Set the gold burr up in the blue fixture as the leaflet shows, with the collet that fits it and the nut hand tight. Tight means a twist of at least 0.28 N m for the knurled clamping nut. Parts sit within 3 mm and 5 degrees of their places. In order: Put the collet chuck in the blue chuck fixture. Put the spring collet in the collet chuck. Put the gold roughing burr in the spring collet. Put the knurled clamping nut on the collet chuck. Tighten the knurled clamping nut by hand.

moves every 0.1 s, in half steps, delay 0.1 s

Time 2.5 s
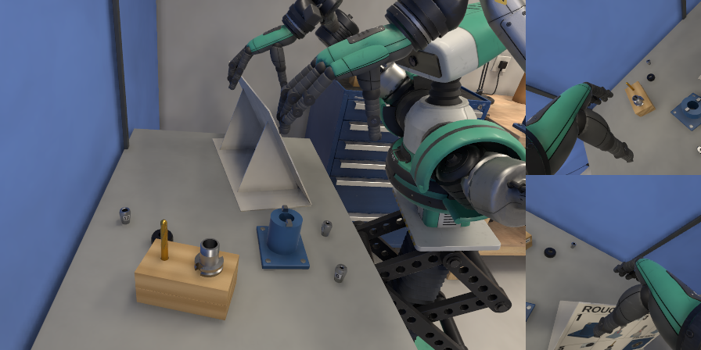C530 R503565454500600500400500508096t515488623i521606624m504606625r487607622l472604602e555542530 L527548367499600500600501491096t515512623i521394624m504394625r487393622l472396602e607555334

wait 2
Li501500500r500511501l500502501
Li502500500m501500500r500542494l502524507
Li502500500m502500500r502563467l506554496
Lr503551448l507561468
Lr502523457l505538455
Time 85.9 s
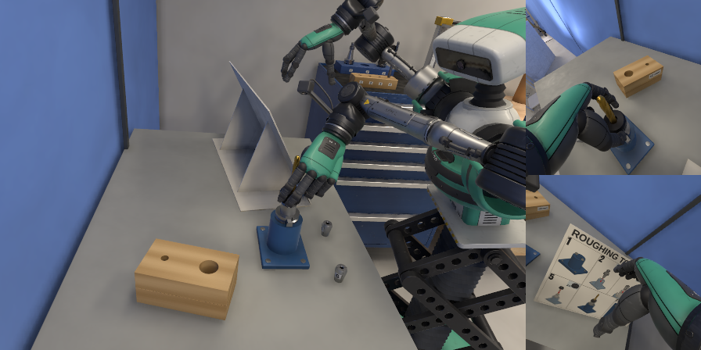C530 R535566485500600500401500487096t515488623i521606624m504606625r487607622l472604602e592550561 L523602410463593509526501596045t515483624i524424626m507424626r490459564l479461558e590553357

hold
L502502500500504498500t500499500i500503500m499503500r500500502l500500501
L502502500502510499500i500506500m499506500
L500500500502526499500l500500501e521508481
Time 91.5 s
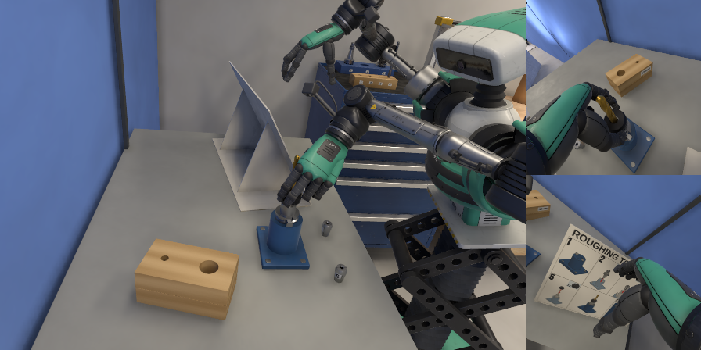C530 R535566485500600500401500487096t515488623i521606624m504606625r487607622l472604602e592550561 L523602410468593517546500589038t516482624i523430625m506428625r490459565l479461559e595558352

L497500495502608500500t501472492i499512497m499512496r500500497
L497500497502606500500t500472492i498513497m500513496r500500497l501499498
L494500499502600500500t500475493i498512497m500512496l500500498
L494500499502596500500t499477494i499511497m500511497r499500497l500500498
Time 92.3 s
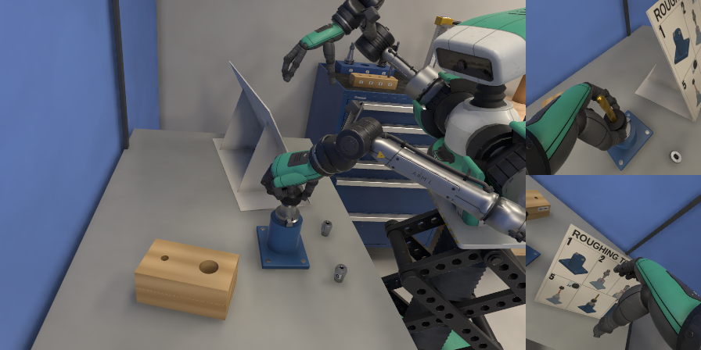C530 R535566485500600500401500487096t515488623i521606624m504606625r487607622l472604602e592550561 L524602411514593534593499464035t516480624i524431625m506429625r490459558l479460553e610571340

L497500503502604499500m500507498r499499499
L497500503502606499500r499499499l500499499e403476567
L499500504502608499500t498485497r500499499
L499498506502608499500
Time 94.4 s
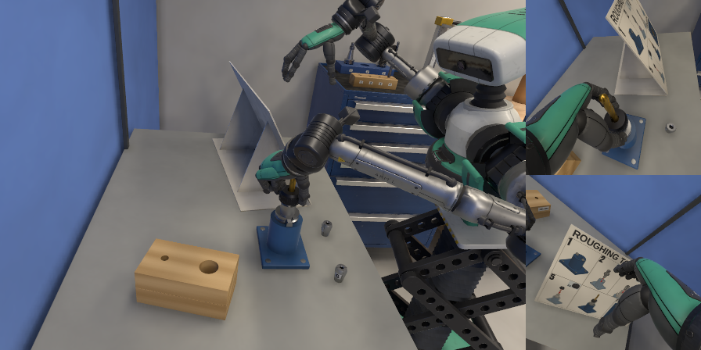C530 R535565485500600500401500487096t515488623i521606624m504606625r487607622l472604602e592550560 L524602410525593527576498435045t515485625i524426625m507424625r490457556l478458551e603569344

L504498499500406502500r500501503l501501505
L504498499500408502500r500500502l501501504e524502494
L504498499498406501500r500500502l501501503
L504498499498402501500r500500502
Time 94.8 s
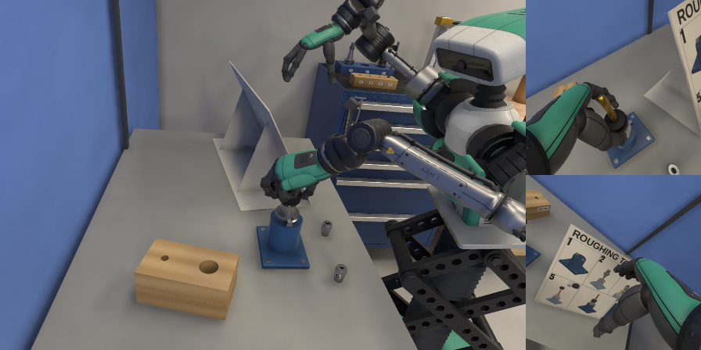C530 R535565485500600500401500487096t515488623i521606624m504606625r487607622l472604602e592550560 L523602410500593537600499501044t515483625i524424625m507424625r490459561l479460557e613573339

L502500500498398501500r500500502l500500501e447448530
L502500500498394500500
L502500500496392499500r500500502
L503500503496394499500e406424588
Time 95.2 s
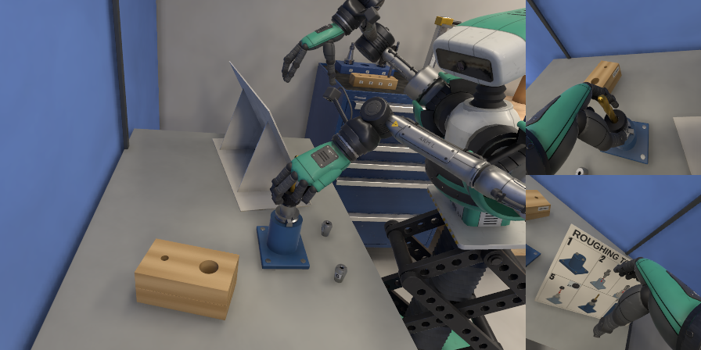C530 R535566485500600500401500487096t515488623i521606624m504606625r487607622l472604602e592551560 L523602410474592528573499569045t515484625i524424625m507424625r490459564l479461559e604563345

L503498503496418499500
L502498500496458499500t500498500
hold
hold
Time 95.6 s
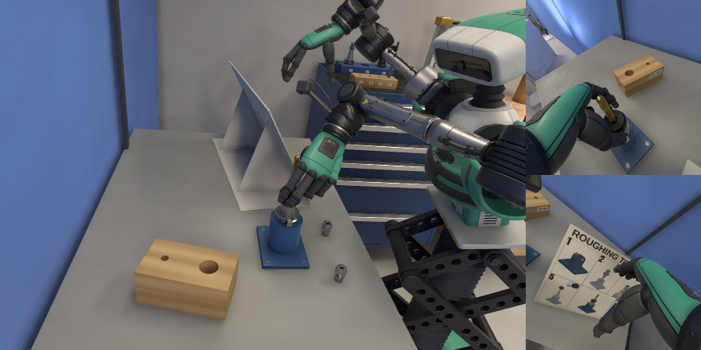C530 R535566485500600500401500487096t515488623i521606624m504606625r487607622l472604602e592550560 L523602410463593509524500597045t515484625i524424625m507424625r490459565l479461559e590553358

hold
hold
L502502500500504500500i500503500m500503500r500501501l500500501
L502502499500510500500t500499500i500505500m500505500
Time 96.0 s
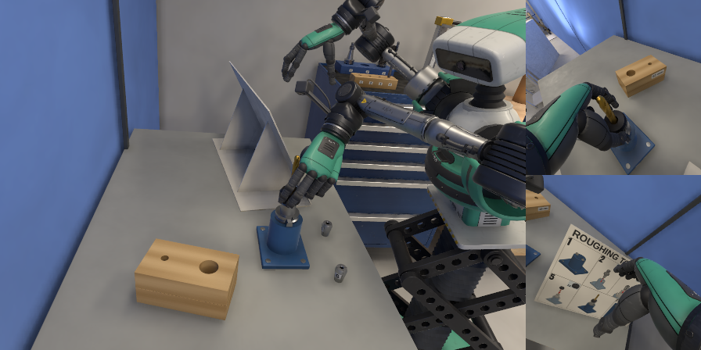C530 R535566485500600500401500487096t515488623i521606624m504606625r487607622l472604602e592550560 L523602410464593508523500597045t515484625i524424625m507424625r490459565l479461559e589552358

L501502496500524500500i500505500m500505500
L499500498500542498500t500495499i500501499m499501499
L499500498502566499500t500483497i499504499m499504498r500499498l501500498e558540442
L499500498502588499500t501472493i499509498m499510496r500500497
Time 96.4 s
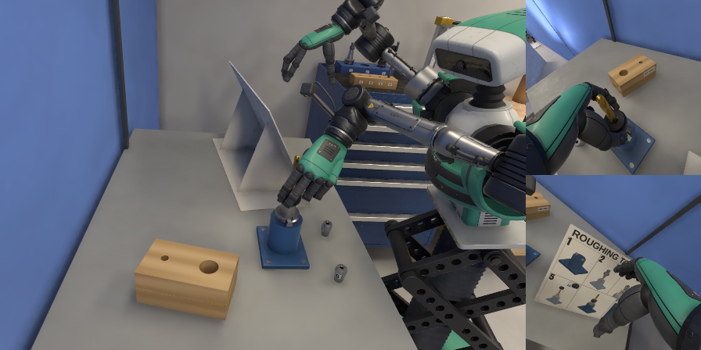C530 R535566485500600500401500487096t515488623i521606624m504606625r487607622l472604602e592550560 L523603410467593515541500591040t516484625i524429625m507428625r490460566l478461560e593555353

L499500496502596500500t501467490i498513497m500514495r500500497l501500497
L497500495502598500500t500470491r500500497
L495500497502600500500i499513497m500516495r500500497l501500497
L494500499502598500500t499473492i499512497m500515496r500500497
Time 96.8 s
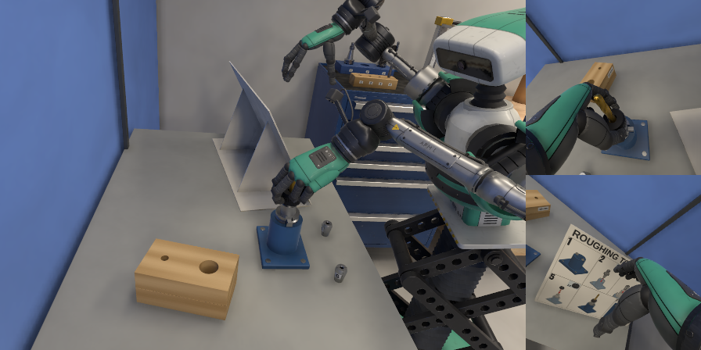C530 R535565485500600500401500487096t515488623i521606624m504606625r487607622l472604602e592550561 L524603410484593533589499545034t517479624i523431625m506428624r490460563l479461557e609569341

L494500499502596500500t499475493i499510498m500513497r500500497l500500498
L494500499502594499500t498479495i499507499m500509498r500500497l500500498e488490507
L494500499504596499500t498482496i499505499m500508498l500500498
L496500501504598499500t497484497i499505499m500507499r500499498l500499498
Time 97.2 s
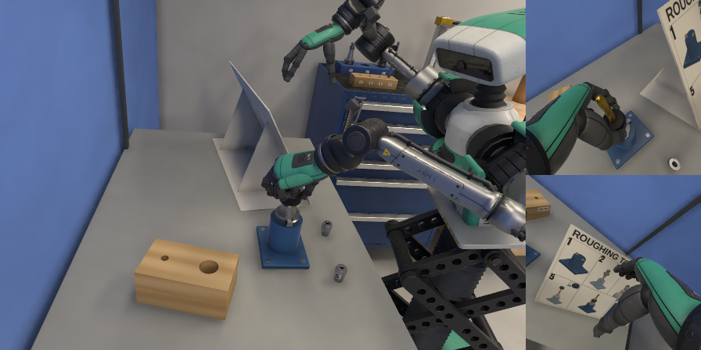C530 R535565485500600500401500487096t515488623i521606624m504606625r487607622l472604602e592550561 L524603411510593535597499475035t517480624i524431625m506428625r490460559l479461554e611572340

L495500503502598499500t497486497i499504499m500506499
L495500503502598499500t497487497m500507498l500499499e415472553
L497500503502598499500t497488497i499503499r499499499l500499499
L499500506502598499500t497487497i499504499
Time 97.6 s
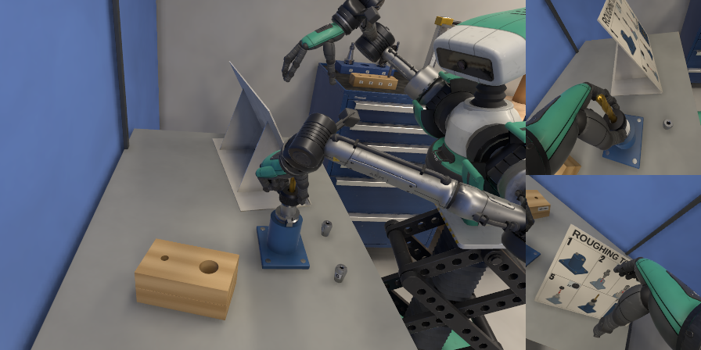C530 R535566485500600500401500487096t515488623i521606624m504606625r487607622l472604602e592550560 L524602411531593520556499417036t517480625i524431625m507428625r491459557l479460552e597566348

L499500506500600498500t497485497i499505499m500509498r499499499l500499499e408492588
L499500506500596498500t498481496i499507499m500510498r500498499
L499498506500562498500i499507498m499510497
L499498504500524498500
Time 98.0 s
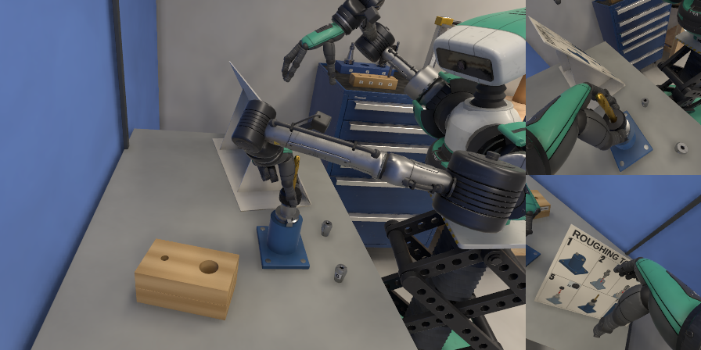C530 R535565485500600500401500487096t515488623i521606624m504606625r487607622l472604602e592550560 L525603410537593495487500401036t516480624i524431625m507428625r490458556l478458551e578565364

Lt497482496
hold
Lt498486497i500505499m500507498
L497498503498496500500t500495499i500502499m500503499
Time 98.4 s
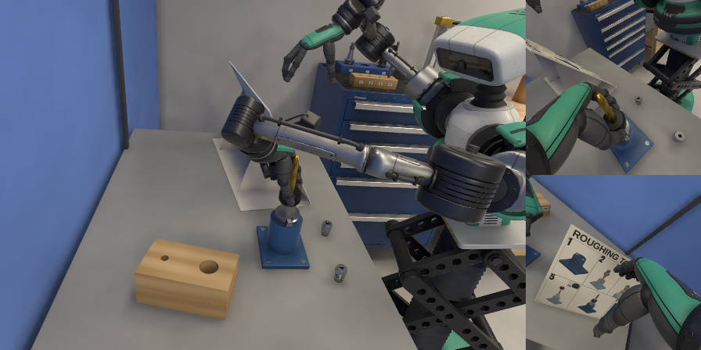C530 R535565484500600500401500487096t515488623i521606624m504606625r487607622l472604602e592550560 L525603410537593492477500403035t516480624i523431625m506428625r490457556l478458551e576565367

L497498503498490500500t501500500i500499500m500499500
L498498501498470500500t500501500e516494477
L498498500500448500500t500501500i500498500m500498500
L499498498500424502500t500501500i500498500m500498500
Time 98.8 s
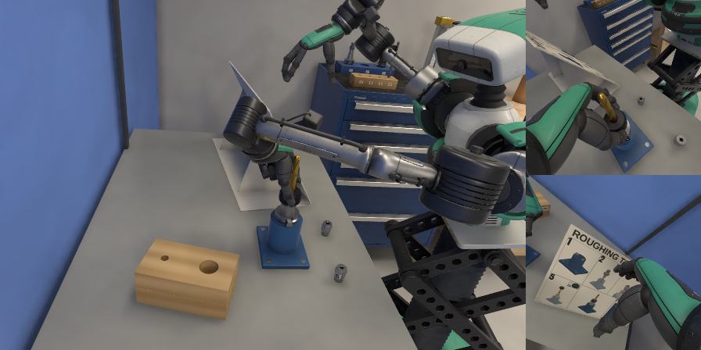C530 R535566485500600500401500487096t515488623i521606624m504606625r487607622l472604602e592550561 L524603411537593495488499401039t517482625i524429625m506427625r490457556l478458551e578564365

L499498496500402502500t501501500i500497500m500498500e589504417
L501498494500392502500
L503498495500390502500i500499500
L505500497500396502500
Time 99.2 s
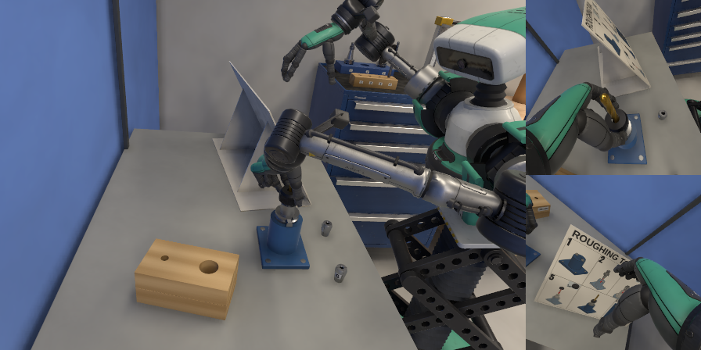C530 R535565484500600500401500487096t515488623i521606624m504606625r487607622l472604602e593550561 L523602411532593518552499415044t516484625i524426625m506425625r490457556l478458551e595565349

L502498499500402502500t499500500i500499500r500501502l500501501
L502498499500406502500t499499500i500498500m500499500r500502506l501502505
L504500499500406502500
L504498499500406502500r500501504
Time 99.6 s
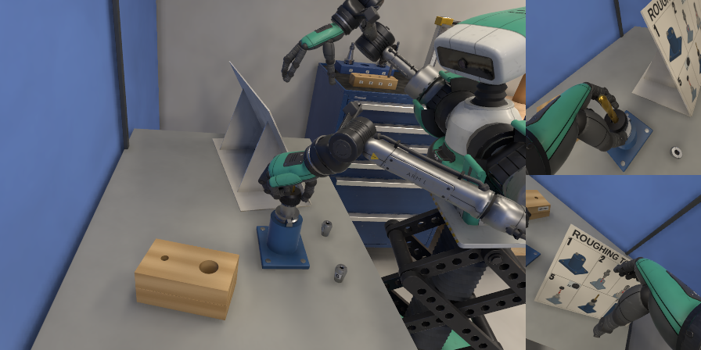C530 R535566485500600500401500487096t515488623i521606624m504606625r487607622l472604602e593550561 L523603411511593535596499473045t516484625i524425625m506424625r490458558l478460553e611571340

L504496499498404501500r500500502l500500502
L504498501498402501500
L504500501498396501500r500500502l500500502e437446536
L502500500498392500500
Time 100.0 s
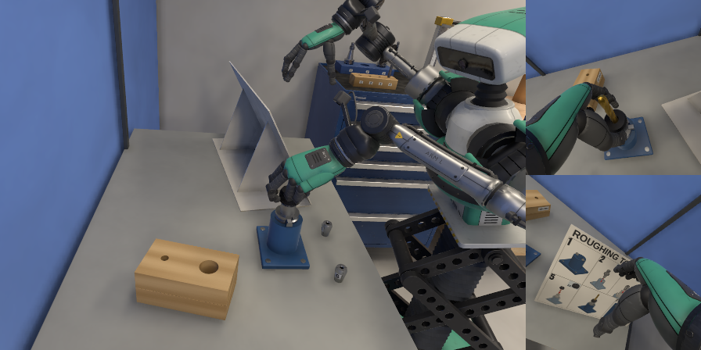C530 R535565485500600500401500487096t515488623i521606624m504606625r487607622l472604602e593550561 L523602410484593534591500542045t516483625i524424625m506423625r490459563l479460557e610569341

L502500500496390499500e406416582
L503498503496396499500e411420591
L503498503496434501500
L502500500496474499500
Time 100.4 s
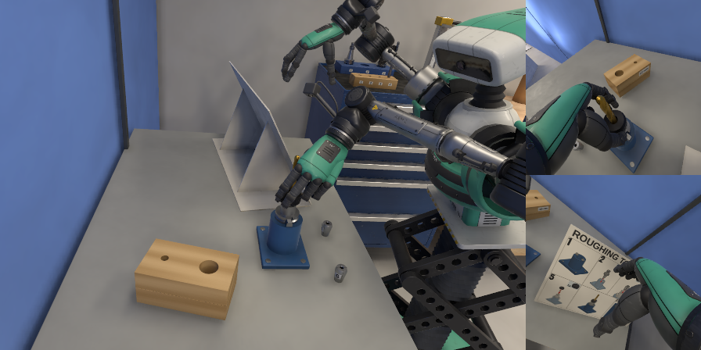C530 R535565485500600500401500487096t515488623i521606624m504606625r487607622l472604602e592550560 L523602410464592514534499594045t515484625i524424625m506423625r490459564l478460558e592554355

hold
Lr500501501l500500501
Lt499499500
Lr500500501
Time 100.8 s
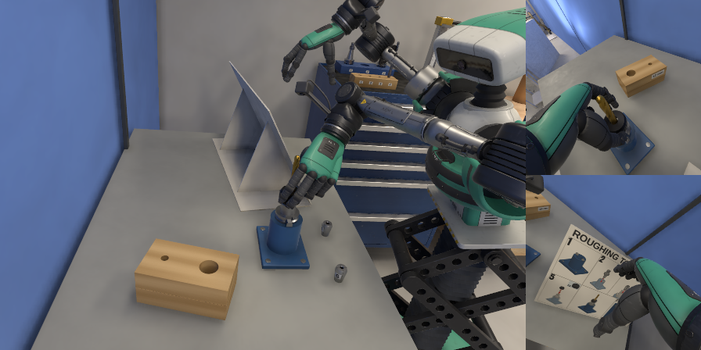C530 R535566484500600500401500487096t515488623i521606624m504606625r487607622l472604602e592550560 L523602410463593508523501597045t516484625i524424625m506423625r490459564l478460558e589552359

L502500500500502500500t499499500i500504501m500505500r500500501l501500501
L502500499500506498500
L500500498500518498500i500504500m500505500
L500500498502532500500t500495499i500501499m500500499
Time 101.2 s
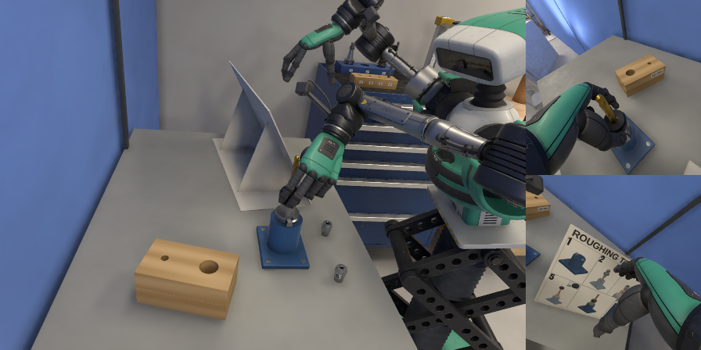C530 R535566485500600500401500487096t515488623i521606624m504606625r487607622l472604602e592550561 L524602410464593509525500597042t515484625i524427626m506427625r490460566l479461559e590552358

L499500498502554500500t501483497i499506498m500505498r500500498l500500498
L497500497502578499500t502472493i499511497m500511496r500500497e567550436
L497500495502594499500t502468490i498514496m500515495l500500497
L497500495502598500500t501469491i498512497r500500497
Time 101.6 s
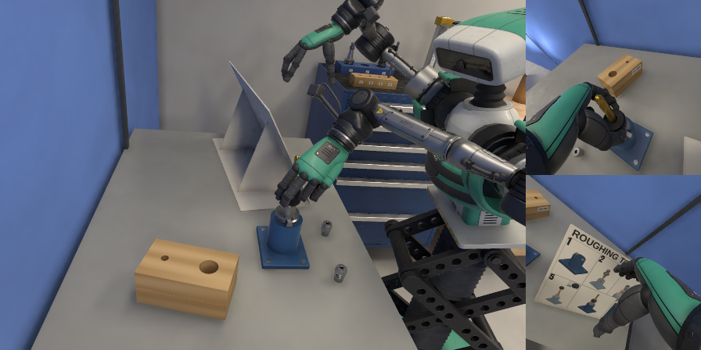C530 R535566485500600500401500487096t515488623i521606624m504606625r487607622l472604602e592550561 L523603410471593523560499580036t516480624i524430624m506428624r490460564l479460558e599559348

L497500497502598500500t501469491i498513497m500516495r500500497l501500498
L496500499502598500500t500471491m500515495r500500497l501499498
L496500499502598500500t500473492i499511497m500514496r500500497l500499498
L496500499502596500500t500476493i499510498m500511497l500500498e500500502
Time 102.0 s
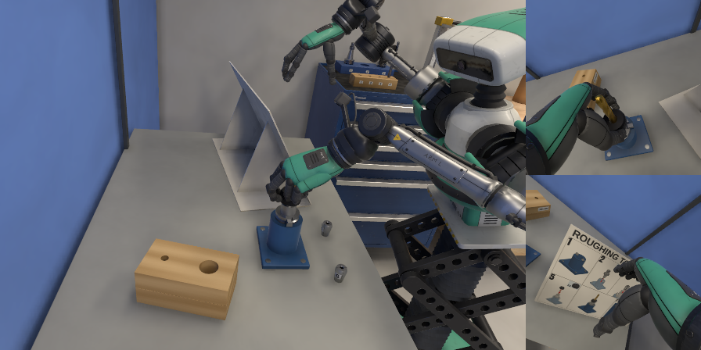C530 R535565485500600500401500487096t515488623i521606624m504606625r487607622l472604602e592550561 L524603411494593536598499519035t516480624i524431625m506428624r490460561l479460555e612572340

L494500500504594499500t499479495i499508499m500510498r500499497l500500498
L496500501504596499500t499481496i499507499l500499498
L495500503502598499500t499482496l500499498
L495500503502598499500t499484497i499506499m499509498r499499499e421472546
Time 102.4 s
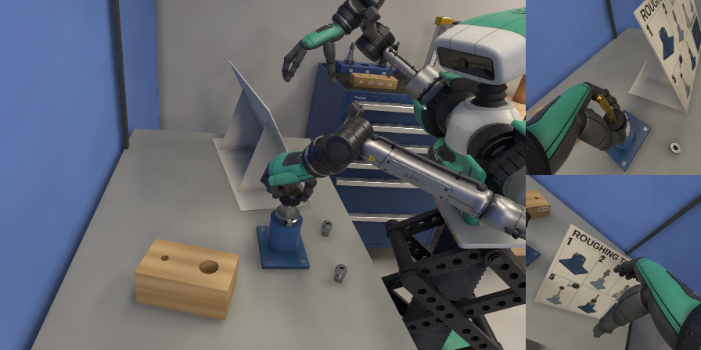C530 R535565485500600500401500487096t515488623i521606624m504606625r487607622l472604602e592550561 L524602411519593532587499450036t516480624i524431625m506428625r490459558l479459553e607570341

L497500505502598499500t499484497l500499499
L499500506502600499500t499485497i499505499m500508498r499499499
L499500506502600499500r500498499e405488584
L499500506500600498500m500507498
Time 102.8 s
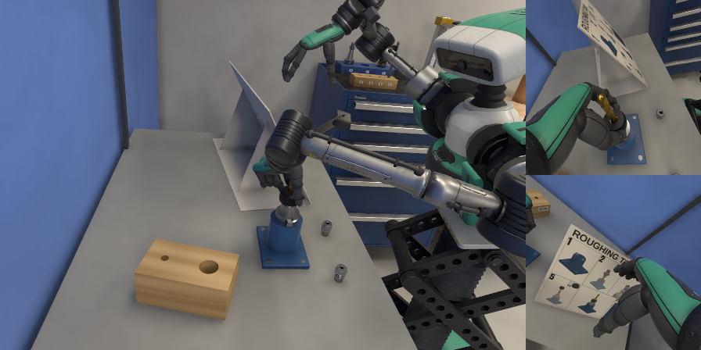C530 R535565485500600500401500487096t515488623i521606624m504606625r487607622l472604602e592550560 L524602411535593511531500405036t516481625i524431625m506428625r490458556l478458551e589566353

L500500506500580498500
L501500504500542498500
Lt498484497m500508498
hold
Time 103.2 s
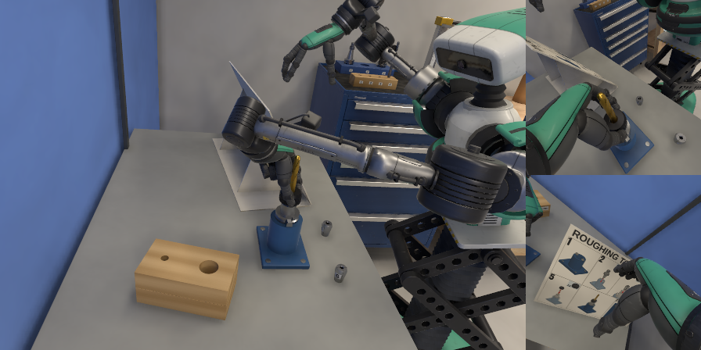C530 R535566485500600500401500487096t515488623i521606624m504606625r487607622l472604602e592550560 L524603411537593492478500402036t516481624i524431625m506428625r490457556l478458551e576565367

Lt498483496i499506498
L498498501t499491498i499503499m500505499
L498498501498494500500t500499500i500501500m500501500
L498498501498480500500t500501500i500499500m500499500
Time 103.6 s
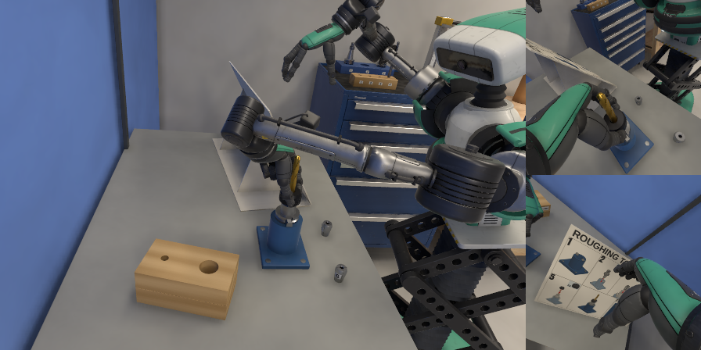C530 R535565485500600500401500487096t515488623i521606624m504606625r487607622l472604602e592550560 L524603410537593492477500403037t516481624i524430625m506428625r490457556l478458551e576565368

L498498500498460500500t500501500i500498500m500498500e527492466
L499500498500436502500t500501500i500497500m500497500
L499500496500412502500t500502500i500497500m500497500
L501498494500396502500t501502500e597508415
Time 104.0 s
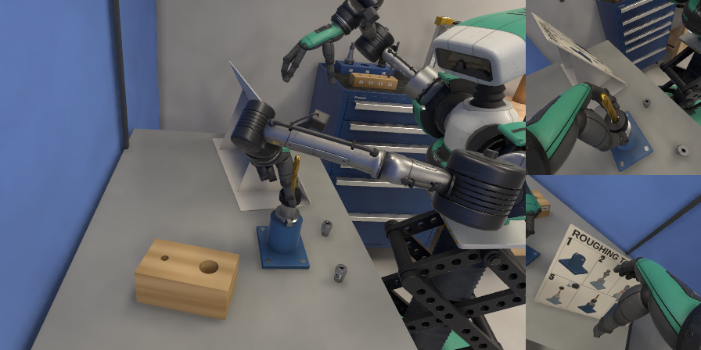C530 R535566485500600500401500487096t515488623i521606624m504606625r487607622l472604602e592550561 L524603411538593501506499400042t516484625i524428625m506426625r490457556l478458551e582564360

L504498493500390502500
L503498495500392502500t500499500i500497500r500501502l500501501
L503498497500398502500t499498500r500503503l501502505
L502498499499404504500r500501505l500501503
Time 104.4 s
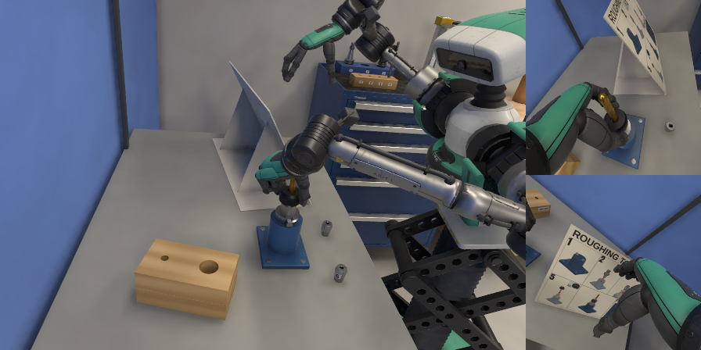C530 R535565484500600500401500487096t515488623i521606624m504606625r487607622l472604602e592550560 L524603410526593527575498434045t516485625i524426625m506424625r490457556l478458551e602568344

L504500499500406502500i499499500m500499500r500501503l501502505
L504498499500408502500r500500502l500501504
L504498499498406501500t500499500r500500502l501501503
L502498499498402501500r500500502l500500502
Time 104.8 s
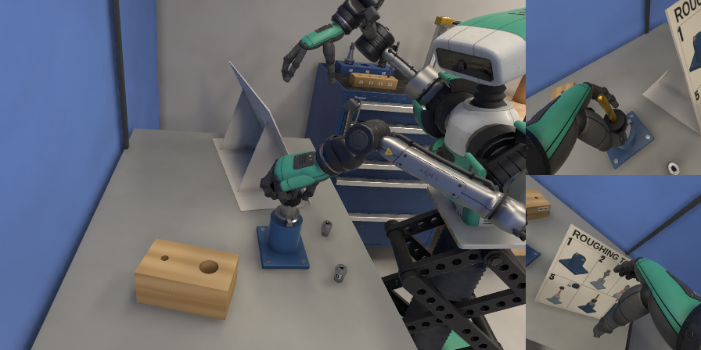C530 R535566485500600500401500487096t515488623i521606624m504606625r487607622l472604602e592550561 L524603411502593537600499498045t515484625i524424625m506424625r490459561l479461557e613572339

L502498500498398501500r500500502
L504498501498394501500r500500502e426432548
L504500501496390501500r500500502
L503498503496388499500t500499500r500500502e406414590
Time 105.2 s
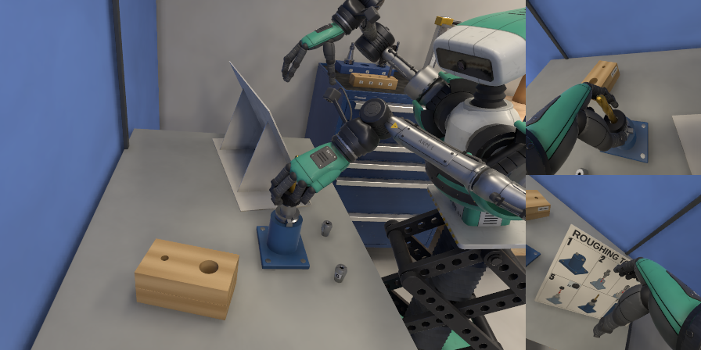C530 R535565484500600500401500487096t515488623i521606624m504606625r487607622l472604602e592550560 L523603410475593529574499567045t515484625i523424625m506423625r490459563l478461559e604564344

L503500503496414499500
L502498500496458501500
hold
L500498498499498498500
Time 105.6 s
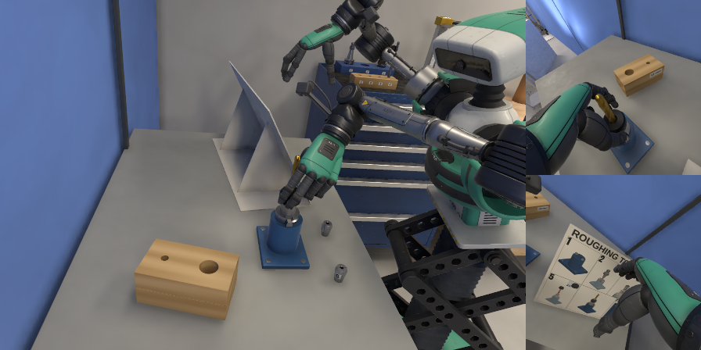C530 R535566485500600500401500487096t515488623i521606624m504606625r487607622l472604602e592550560 L523603410463593509524500597045t515483625i523424625m506423625r490459565l478461559e590552358

hold
hold
L502500499500504500500i500504500m500505500r500501501l501500501
L503500497500510500500
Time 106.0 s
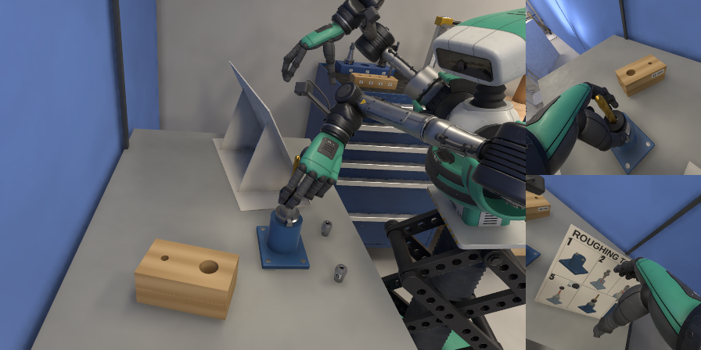C530 R535566485500600500401500487096t515488623i521606624m504606625r487607622l472604602e592550560 L523602410464593508523500597045t515484625i523424625m506423625r490459565l478461559e589552359

L501500496500524498500i500504500m500505500
L499500498500542498500i500501500m500501500
L499500498502568499500t500486498i500504500m500505499r500499499l500500499e560538441
L499500496502588499500t501474494i499510498m500510496r500500497l500500497
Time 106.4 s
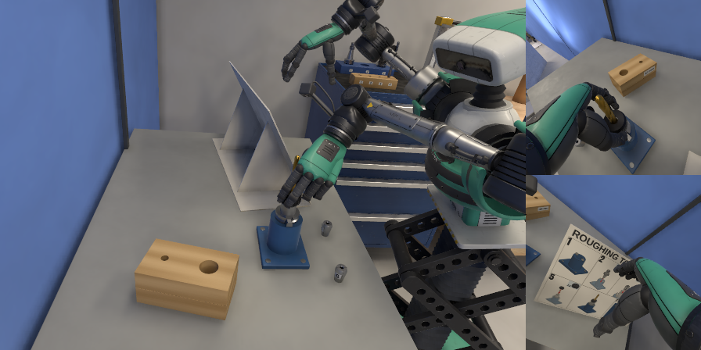C530 R535566485500600500401500487096t515488623i521606624m504606625r487607622l472604602e592550560 L523603410467593515540500591041t516484625i523428625m506428625r490460566l479461560e593555354

L499500496502596500500t502467490i499514496m500515494
L497500497502598500500t500471491i499511497r500500497l501500497
L496498499502598500500i499512497m499516495r500500497l501499497
L496498499504598501500t499474493i499511498m499515496r500500497
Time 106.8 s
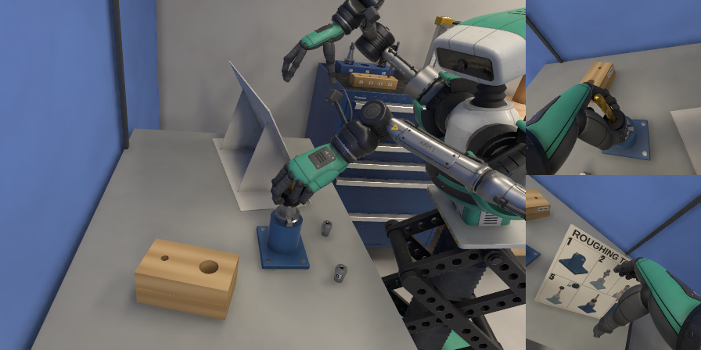C530 R535566485500600500401500487096t515488623i521606624m504606625r487607622l472604602e592550561 L523603410485593533589499545034t518479624i524431625m507429625r490460563l479461557e608568341

L496498499504598501500t498476494i499509498m499513497r500500497l500500498
L496500499502596499500t498480495i499507498m500510497r500500497l500500498
L496500499502594499500t498484497i499505499m500509498l500500498e465476518
L496500501504596499500t497487497i499504499m500507498r500499498l500499498
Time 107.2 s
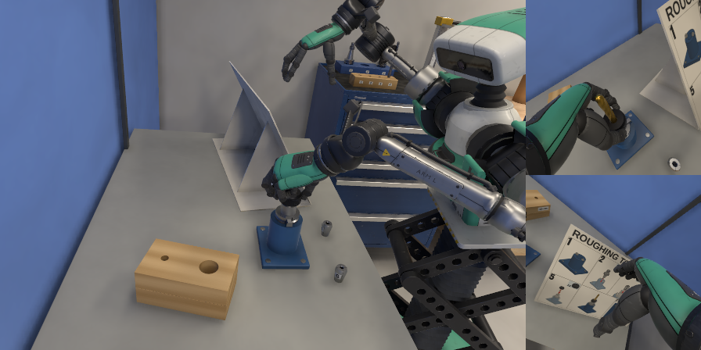C530 R535565485500600500401500487096t515488623i521606624m504606625r487607622l472604602e592550561 L524603411510593535597499475035t517480624i524431625m506429625r491460559l479460554e611572340

L496500501502598499500i499503499
L497500503502600499500t497487497m500508498r499499499l500499499
L497500503502600499500t497486497i499505499m500509498r499499499l500499499e407480566
L499498504503598497500t498482496i499507499m500511497
